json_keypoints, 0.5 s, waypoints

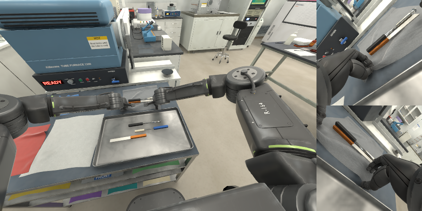R 593 -90 15, 6 0 -100, 100 0 6, 34, tips 13 16 105, 18 62 105, 3 63 105, -11 63 103, -23 64 92. L 607 101 12, 7 0 -100, -100 0 -7, 0, tips 13 -40 101, 20 -48 105, 3 -47 105, -11 -43 102, -23 -44 92. Base. Camera 133 -15 506, 68 -13 -72, -19 -98 0
{"right": {"points": [585.9, -89.6, 135.1, 565.9, -89.7, 13.7, 620.1, -89.8, 16.9], "thumb": [12.6, 15.8, 104.7], "index": [17.8, 62.5, 105.4], "middle": [3.2, 62.9, 105.0], "ring": [-10.7, 62.9, 102.6], "little": [-23.2, 64.1, 92.2]}, "left": {"points": [599.0, 100.9, 131.4, 596.8, 101.2, 11.0, 616.8, 101.1, 12.3], "thumb": [13.1, -39.9, 100.8], "index": [19.7, -47.9, 105.0], "middle": [3.1, -47.0, 104.5], "ring": [-10.7, -42.6, 102.3], "little": [-23.3, -43.7, 92.1]}, "base": [0.0, 0.0, 0.000]}

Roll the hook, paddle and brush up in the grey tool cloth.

{"right": {"points": [585.9, -89.4, 128.0, 565.7, -89.5, 6.6, 620.1, -89.5, 9.8], "thumb": [13.1, 15.3, 104.7], "index": [17.8, 62.9, 105.4], "middle": [3.2, 63.0, 104.9], "ring": [-10.6, 62.9, 102.6], "little": [-23.2, 63.6, 92.1]}, "left": {"points": [599.0, 100.6, 129.5, 596.6, 101.0, 9.1, 616.5, 100.9, 10.4], "thumb": [18.1, -65.2, 83.4], "index": [15.9, -27.9, 94.9], "middle": [3.9, -37.5, 99.6], "ring": [-10.7, -42.4, 102.3], "little": [-23.4, -43.5, 92.1]}, "base": [0.1, 0.0, 0.000]}
